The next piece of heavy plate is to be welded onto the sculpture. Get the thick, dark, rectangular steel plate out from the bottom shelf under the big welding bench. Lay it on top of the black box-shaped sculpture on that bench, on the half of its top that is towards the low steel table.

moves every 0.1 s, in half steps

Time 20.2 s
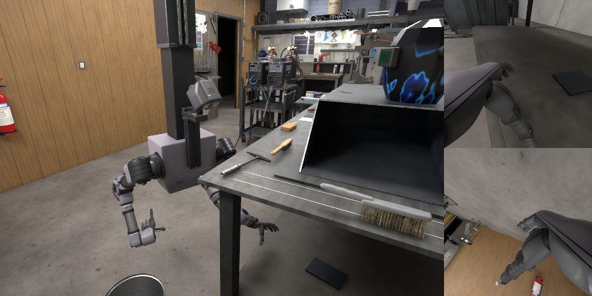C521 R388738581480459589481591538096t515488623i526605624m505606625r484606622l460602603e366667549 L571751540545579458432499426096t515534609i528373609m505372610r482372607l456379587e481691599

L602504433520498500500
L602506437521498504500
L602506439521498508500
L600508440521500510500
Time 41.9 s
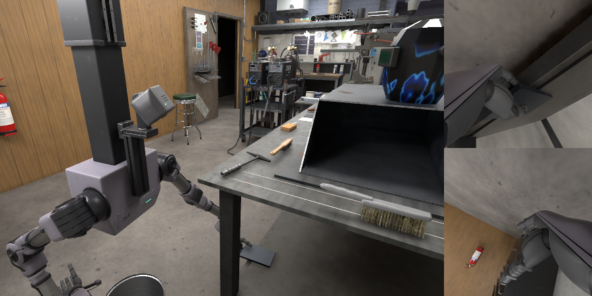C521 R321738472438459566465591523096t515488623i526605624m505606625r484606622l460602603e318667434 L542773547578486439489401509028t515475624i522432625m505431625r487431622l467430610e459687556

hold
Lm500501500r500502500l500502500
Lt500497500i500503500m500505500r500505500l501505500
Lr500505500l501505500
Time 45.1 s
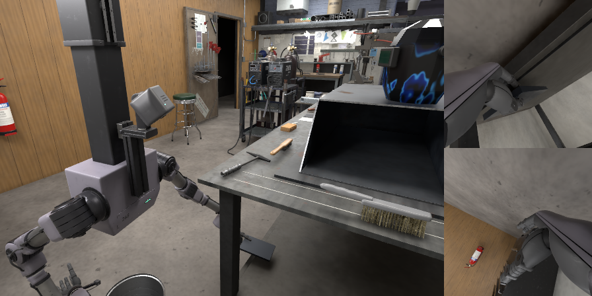C521 R320738472438459566464591523096t515488623i526605624m505606625r484606622l460602603e318667434 L541759548575473439479404517009t514460623i522437626m505435625r488437622l469441609e452683565

L505456510493512495500
L505468508493508495500
L504478504
L506486499493502495500
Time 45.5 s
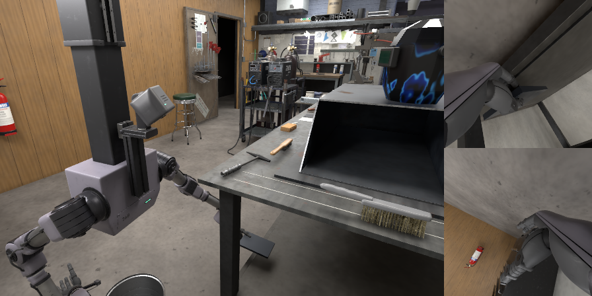C521 R321738472438459566465591523096t515488623i526605624m505606625r484606622l460602603e318667434 L540754549572473436479404518009t514460623i522437626m505436625r488437622l469441609e451680570

hold
hold
L508490499
R506498503 L508486501
R506492503e500490500 L506480501e505494493
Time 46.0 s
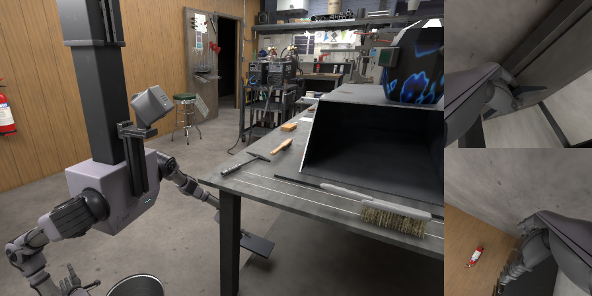C521 R321738472438459566465591523096t515488623i526605624m505606625r484606622l460602603e318667434 L540754549571473436479404518009t514460623i522437626m505435625r488437622l469441609e451680570

R504484504e500482500 L506472499e505486493
R504478504e502476500 L506466499e507480491
R506472501e500472500 L508462499e507476491
R506464501e500464500 L508454499e505468493
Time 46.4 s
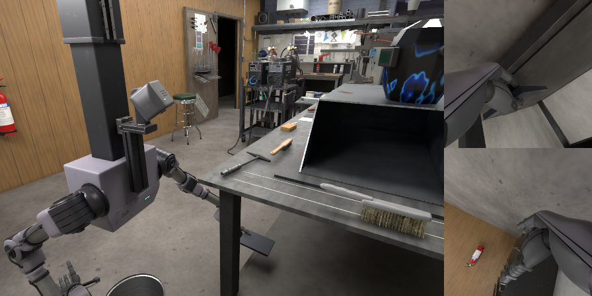C521 R321733472438459566464591523096t515488623i526605624m505606625r484606622l460602603e318662434 L540750549571473436479404518009t514460623i522437626m505435625r488437622l469441609e451675570

R504460502e500458500 L508446499489500495500e504462496
R504454504e498454500 L506440499489500493500e500456500
R504450504e496452500 L506438501489500493500e499454506
R504452504e496454500 L506444499e498456504
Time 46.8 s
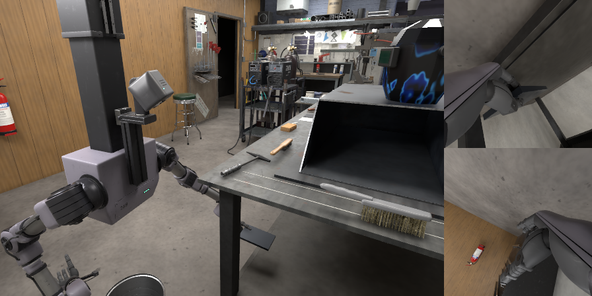C521 R321724472438459566465591523096t515488623i526605624m505606625r484606622l460602603e317653434 L540740549571471436479404519009t514460623i522437626m505435625r488437622l469441609e450666571

R504464502e500462500 L506454499e502462498
R506468501e504466500 L506458499e503466494
R506468501e504466500 L508456499491500493500e505466493
R506466501e502466500 L510456499e504464496
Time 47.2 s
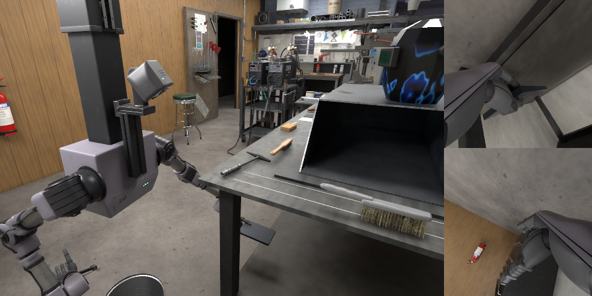C521 R320716472438459566464591523096t515488623i526605624m505606625r484606622l460602603e317646434 L540733549571471436478404520009t514460623i522437626m505435625r488437622l469441609e450659571

R506468503e502466500 L508458499e504464496
R504468504e502466500 L506456499e502462500
R504468504e502466500 L506458499e502462498
R504470502e502468500 L506458499e502464498
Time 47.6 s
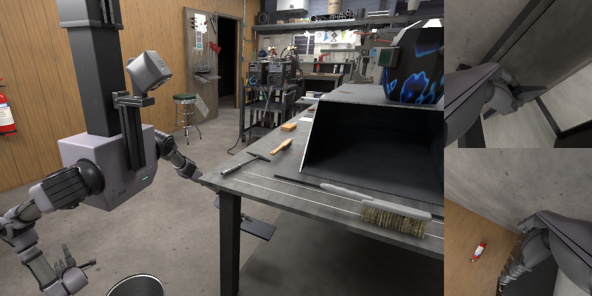C521 R320709472438459566465591523096t515488623i526605624m505606625r484606622l460602603e316639434 L540726549571470437478405520009t514460623i522437626m505435625r488437622l469441609e450652571

R506470501e502468500 L508460499e504464496
R506470501e502468500 L508458499e504464498
R504468502e502466500 L508458499e504464498
R504468504e502466500 L506458499e502464498
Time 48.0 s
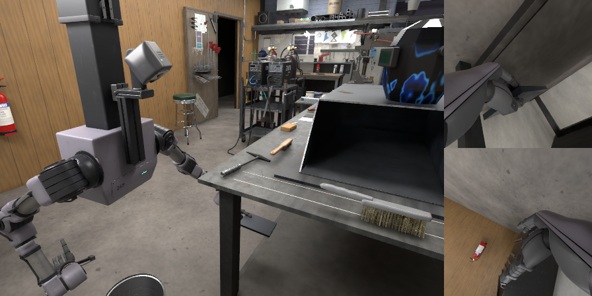C521 R321703472438459566465591523096t515488623i526605624m505606625r484606622l460602603e316633434 L540719549571470437478405520009t514460623i522437626m505435625r488437622l469441609e450646571

R504468504e502466500 L506458501e502464498
R504472504e504470500 L506462501e504468496
R506470501e502468500 L508460499e504466498
R506470501e502468500 L508458497e502466498
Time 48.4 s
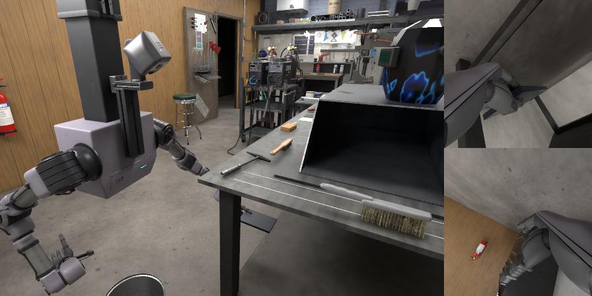C521 R320697472438459566464591523096t515488623i526605624m505606625r484606622l460602603e316626434 L540713549571470437478405520009t514460623i522436626m505435625r488437622l469441609e450640571

R506470501e504468500 L508458499e504464498
R504470502e504468500 L506460499e504464496
R504470504e502466500 L506460499e504464498
R504468502e502466500 L506456499e502464500
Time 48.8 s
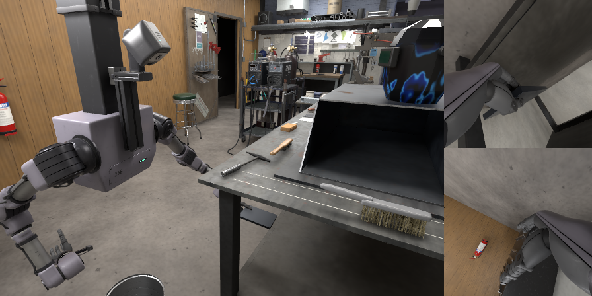C521 R321690472438459566464591523096t515488623i526605624m505606625r484606622l460602603e317620434 L540706549571470437478405520009t514460623i522437626m505435625r488437622l469441609e450633571

R504468502e502466500 L508456499e502464500
R504470502e502468500 L508460499e504466496
R504470504e502468500 L508460499e504466496
R506470501e502468500 L506460499e502464498
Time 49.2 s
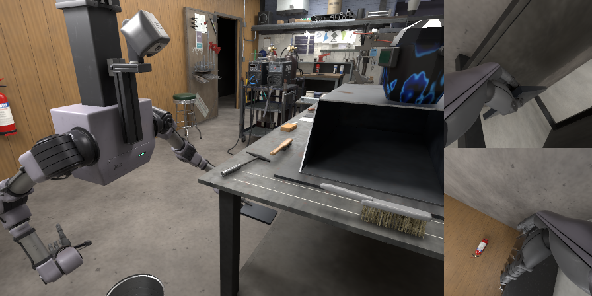C521 R320685472438459566464591523096t515488623i526605624m505606625r484606622l460602603e316613434 L540701549571470437478405520009t514460623i522436626m505435625r488437622l469441609e450627571

R504470502e504468500 L506460499e504466498
R504472504e504468500 L506460501e504466496
R504470504e504468500 L508458499e504464496
R506468501e502466500 L508456499e504462498
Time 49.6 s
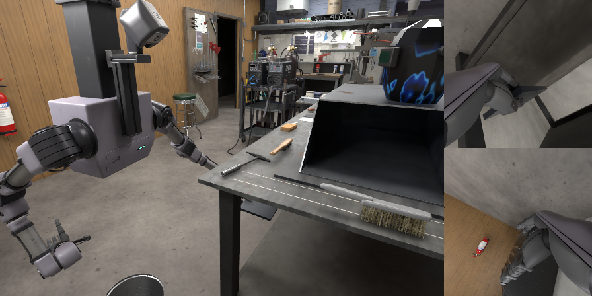C521 R321678472438459566464591523096t515488623i526605624m505606625r484606622l460602603e317607434 L540694549571470437478405520009t514460623i522436626m505435625r488437622l469441609e450620571

R506468501e502466500 L508458499e502466498
R504468502e502466500 L506458499e502464500
R502468504e502466500 L506458499e502464498
R504470504e502468500 L506460499e504466498
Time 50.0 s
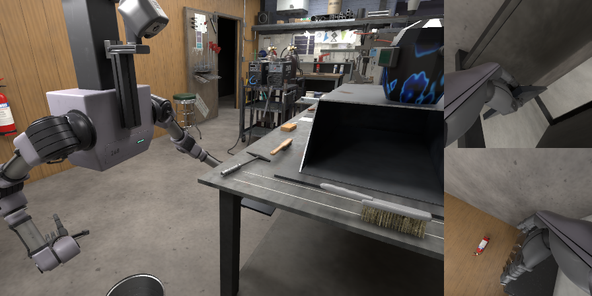C521 R321671472438459566464591523096t515488623i526605624m505606625r484606622l460602603e317600434 L540687549571470437478405520009t514460623i522436626m505435625r488437622l469441609e450614571

R504470502e502468500 L506460499e504464496
R506468501e502466500 L508456499e502464498
R504468502e502466500 L508456499e504462498
R504470502e502466500 L508458499e504464498
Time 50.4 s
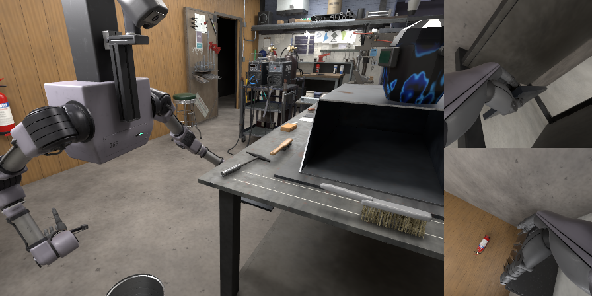C521 R321664472438459566465591523096t515488623i526605624m505606625r484606622l460602603e317594434 L540680549571470437478405520009t514460623i522436626m505435625r488437622l469441609e450607571

R504468502e502466500 L506460499e502466498
R504468502e502468500 L506460499e502464498
R504472502e504470500 L506462499e504468496
R504472504e504470500 L506460499e504466496
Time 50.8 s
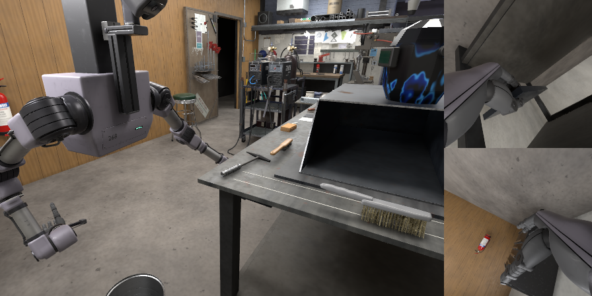C521 R320658472438459566464591523096t515488623i526605624m505606625r484606622l460602603e316587434 L540675549571470437478405520009t514460623i522436626m505435625r488437622l469441609e450601571

R506468503e502466500 L506456499e502464500
R504468502e502466500 L506456499e502462500
R504470502e502468498 L506460499e504466496
R504470502e502468500 L508460499e506464495
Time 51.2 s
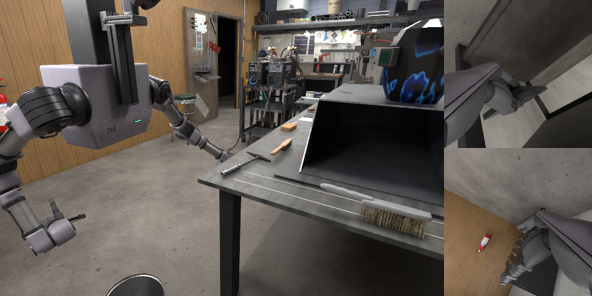C521 R321651472438459566464591523096t515488623i526605624m505606625r484606622l460602603e317581434 L540668549571470437478405520009t514460623i522436626m505435625r488437622l469441609e450594571

R504470502e502468500 L508460497e504466496
R504470502e502468500 L508458499e502464498
R504470502e502468500 L506460499e502464498
R504470502e502468500 L506460499e504464496
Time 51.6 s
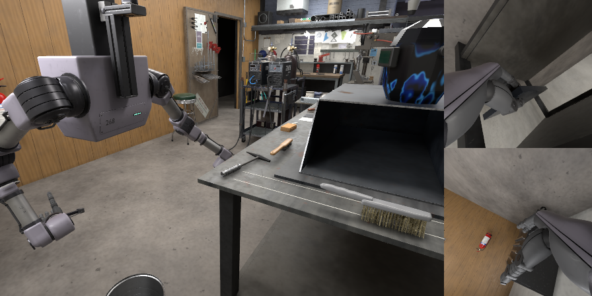C521 R321646472438459566465591523096t515488623i526605624m505606625r484606622l460602603e317575434 L540662549571470437478405520009t514460623i522436626m505435625r488437622l469441609e450588571

R504470502e504468500 L506460499e504466496
R504472502e504468500 L506460499e504466496
R504478504e506474499 L506466499e507472489
R504484504e508480499 L506474499e509478487
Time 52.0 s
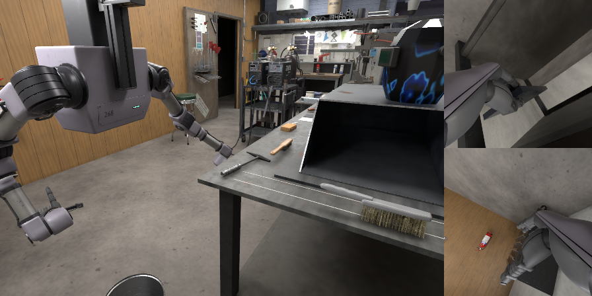C521 R321639472438459566465591523096t515488623i526605624m505606625r484606622l460602603e317569434 L540655549571470437478405520009t514460623i522436626m505435625r488437622l469441609e451582570

Re506488499 Le511492485
hold
hold
L506488499
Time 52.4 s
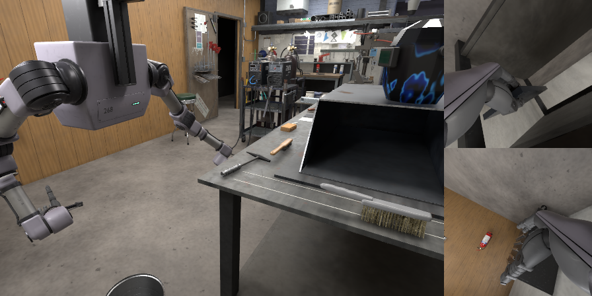C521 R321639472438459566465591523096t515488623i526605624m505606625r484606622l460602603e318568434 L540655549571470437478405520009t514460623i522436626m505435625r488437622l469441609e452581568

hold
hold
B502501502
B509502509
B519503519
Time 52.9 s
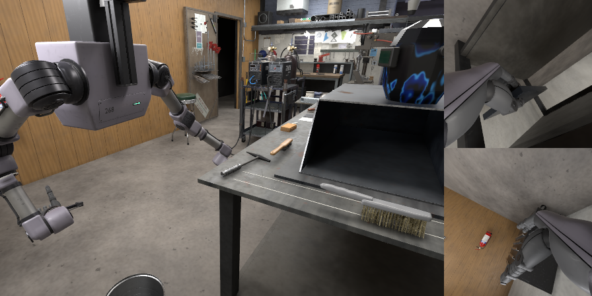C521 R321638471437458566464590523096t515488623i526605624m505606625r484606622l460602603e319568433 L540655550572470437478405520009t514460623i522436626m505435625r488437622l469441609e452581569

B529505529
B538507537
B547510546
L510488501491500495500 B554512554
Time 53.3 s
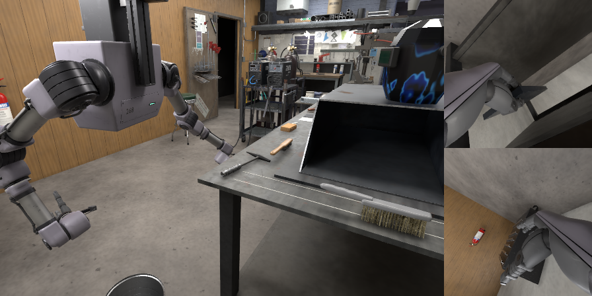C521 R338638458430459558462591518096t515488623i526605624m505606625r484606622l460602603e337567422 L546655562579470446475405517009t514460623i522436626m505435625r488437622l469441609e456581570

B560513560
B564514565
B569515569
B570516570
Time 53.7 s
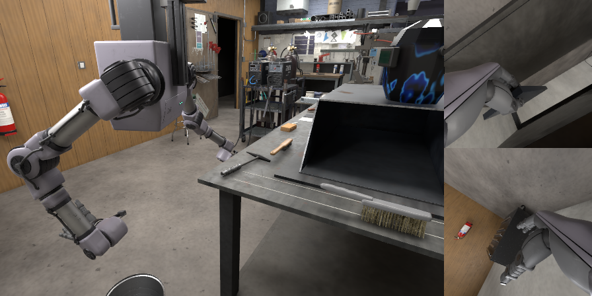C521 R368638442420459544459591511096t515488623i526605624m505606625r484606622l460602603e371568407 L553655583587469462472405513009t514460623i522436626m505435625r488437622l469441609e462581573

L504488504493500495500 B572517573
B572517573
R503500506 B571516572
L504488502 B568515569
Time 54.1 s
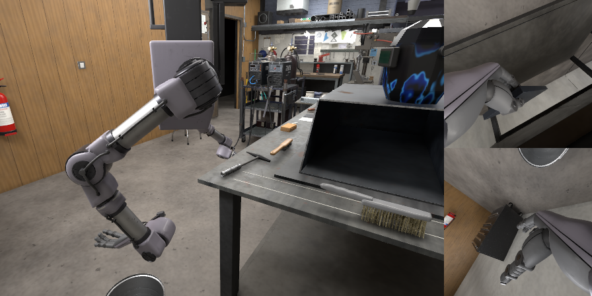C521 R399638432414459529458591503096t515488623i526605624m505606625r484606622l460602603e414567397 L555655605593470478471405508009t514460623i522436626m505435625r488437622l469441609e469581579

B562514563
L502490502495500494500 B557513557
B552511552
B543509543
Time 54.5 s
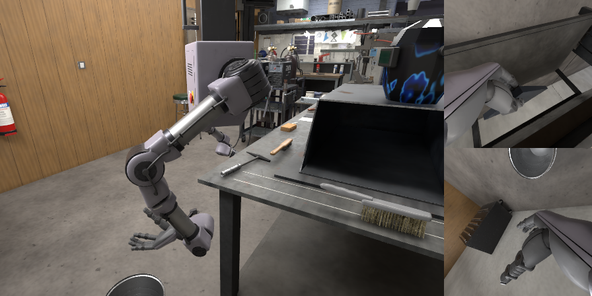C521 R432638428410459512458591496096t515488623i526605624m505606625r484606622l460602603e450567396 L554655627595470496470405503009t514460623i522436626m505435625r488437622l469441609e472581585

L502488500 B536507536
L500490500495500492500 B527505527
B518503518
B508502508
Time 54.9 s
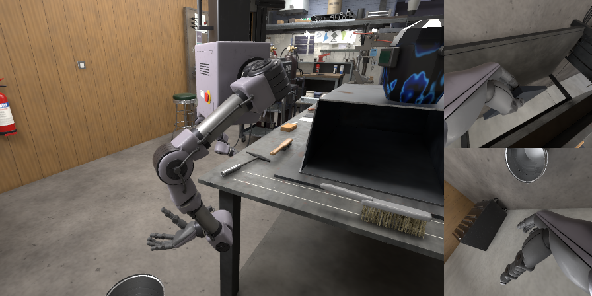C521 R445639428409459506458591493096t515488623i526605624m505606625r484606622l460602603e467567398 L552655635595470503470404502009t514460623i522436626m505435625r488437622l469441609e474581588

hold
L502490500
hold
hold
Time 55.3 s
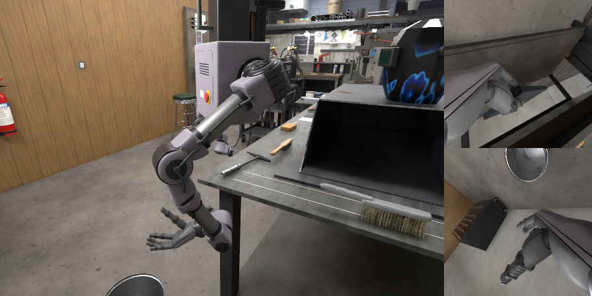C521 R444638428409459506458591493096t515488623i526605624m505606625r484606622l460602603e468567398 L551655634596471503471404502009t514460623i522436626m505435625r488437622l469441609e473581588

L509488505501502490500
hold
L504490504501500490500
hold
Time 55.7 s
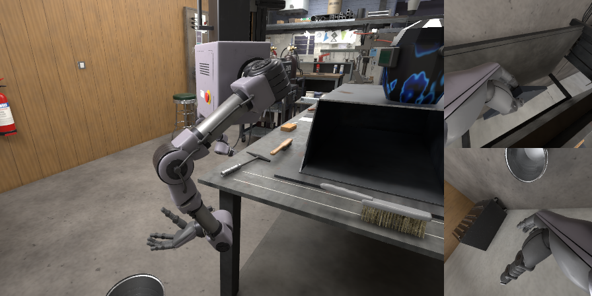C521 R444638428409459506458591493096t515488623i526605624m505606625r484606622l460602603e468567398 L552655634595470502469405500009t514460623i522436626m505435625r488437622l469441609e474581588

hold
hold
L496480498499512492500
L489468491501524492500
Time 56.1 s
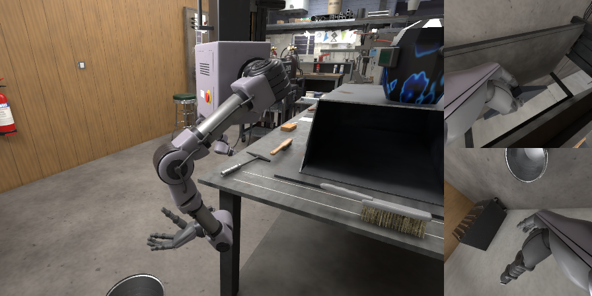C521 R444638428409459506458591493096t515488623i526605624m505606625r484606622l460602603e468567398 L551654634595469500469405501009t514460623i522436626m505435626r488436622l469441609e475581588

L480458486501532490500
L476452484499534490500
L470450483499536492500
L468448485497536492500
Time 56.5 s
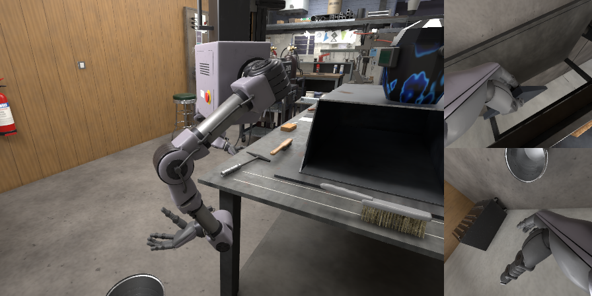C521 R444638428409459506458591493096t515488623i526605624m505606625r484606622l460602603e468567398 L545646629592470474471405507009t514460623i522436626m505435626r488436622l469441609e472576592

L465448489497532492500
L463448494497528492500
L461450496497524492500
L462450500495522490500
